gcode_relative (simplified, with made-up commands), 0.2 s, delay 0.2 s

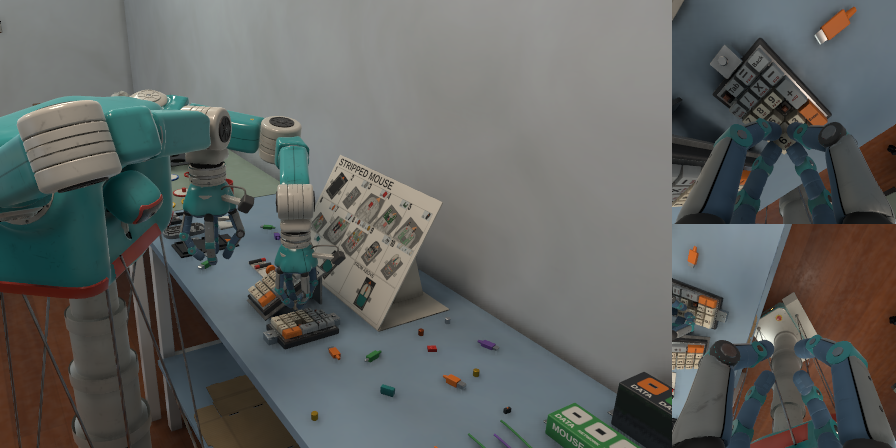R 336 -185 262, 1 -1 -100, -97 -24 -1, 29, tips 0 -21 123, 22 0 123, 0 21 123, -21 0 123. L 442 -1 80, 0 0 -100, 61 -79 0, 12, tips 0 13 123, 12 0 123, 0 -12 123, -12 0 123. Base. Camera 660 -1132 702, -11 92 -37, 99 12 1

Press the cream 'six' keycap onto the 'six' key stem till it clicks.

T2 G91 G1 X0.9 Y-0.2 Z-3.8 A0.0 B0.0 C0.0 S0.0
